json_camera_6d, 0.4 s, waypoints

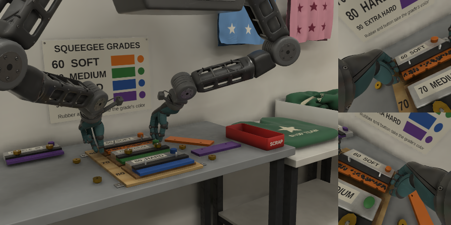R -40 89 1278, -11 99 12, -51 -16 84, 14, tips 15 32 125, 24 61 125, 6 61 125, -10 40 66. L -228 118 1169, 18 94 29, 51 16 -84, 13, tips 15 -33 124, 24 -61 125, 6 -61 126, -10 -40 66. Base. Camera 1236, -3 -98 -21
{"right": {"position": [-0.040, 0.089, 1.278], "rotation": [-0.851, -0.034, -0.524, -0.513, -0.158, 0.844], "gripper": 0.014, "thumb": [0.015, 0.032, 0.125], "index": [0.024, 0.061, 0.125], "middle": [0.006, 0.061, 0.125], "ring": [-0.010, 0.040, 0.066]}, "left": {"position": [-0.228, 0.118, 1.169], "rotation": [0.839, -0.299, 0.454, 0.513, 0.159, -0.843], "gripper": 0.013, "thumb": [0.015, -0.033, 0.124], "index": [0.024, -0.061, 0.125], "middle": [0.006, -0.061, 0.126], "ring": [-0.010, -0.040, 0.066]}, "base": [0.000, 0.000, 0.000]}

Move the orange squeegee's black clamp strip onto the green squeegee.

{"right": {"position": [-0.046, 0.089, 1.274], "rotation": [-0.851, -0.034, -0.524, -0.513, -0.158, 0.844], "gripper": 0.014, "thumb": [0.015, 0.032, 0.124], "index": [0.024, 0.061, 0.125], "middle": [0.007, 0.061, 0.125], "ring": [-0.010, 0.040, 0.066]}, "left": {"position": [-0.223, 0.116, 1.172], "rotation": [0.839, -0.299, 0.454, 0.513, 0.160, -0.843], "gripper": 0.013, "thumb": [0.015, -0.033, 0.124], "index": [0.024, -0.062, 0.125], "middle": [0.006, -0.060, 0.125], "ring": [-0.010, -0.040, 0.065]}, "base": [0.000, 0.000, 0.000]}
